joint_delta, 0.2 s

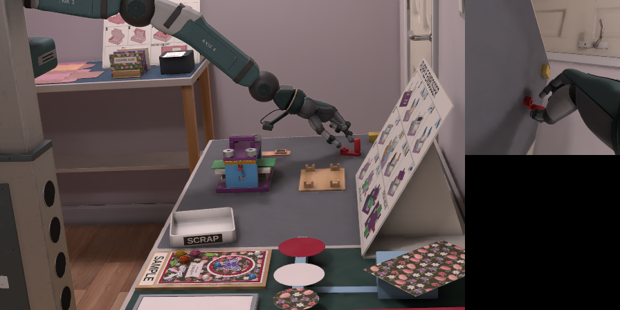R joints 82 91 43 -13 -61, 156 -803 35, -44 -61 -66, 79 -61 3, 19, tips 15 23 124, 15 71 126, 7 43 74. Torso joints 755. Base. Camera -1689 -891 591, 94 19 -30, 17 -98 -8

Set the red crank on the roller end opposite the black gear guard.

R500530463506500501t500500500i500500500m500500500 B500500500
